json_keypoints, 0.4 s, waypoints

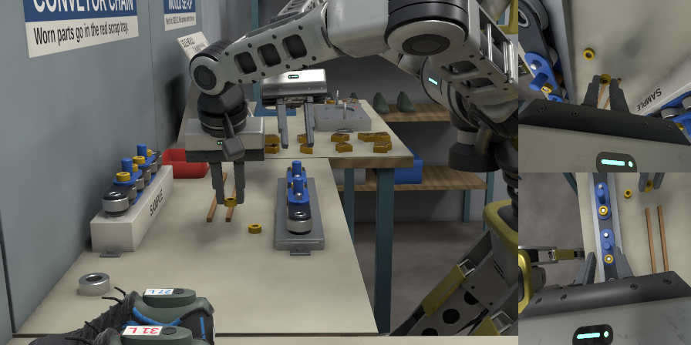R 352 75 107, -7 52 -85, 99 11 -2, 32. L 452 224 54, 0 -34 -94, 100 2 -1, 19. Base. Camera 343 1154 326, 7 -97 -25, -100 -6 -3
{"right": {"points": [360.2, 12.1, 208.5, 325.7, 72.3, 107.3, 377.4, 77.8, 106.3]}, "left": {"points": [452.7, 264.9, 167.2, 471.8, 224.2, 54.2, 433.1, 223.4, 54.6]}, "base": [0.0, 0.0, 0.000]}

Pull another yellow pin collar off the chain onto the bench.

{"right": {"points": [353.5, 28.6, 197.3, 326.8, 69.7, 84.8, 378.7, 71.0, 84.9]}, "left": {"points": [477.8, 289.4, 144.2, 487.7, 248.8, 31.3, 467.7, 248.4, 31.5]}}
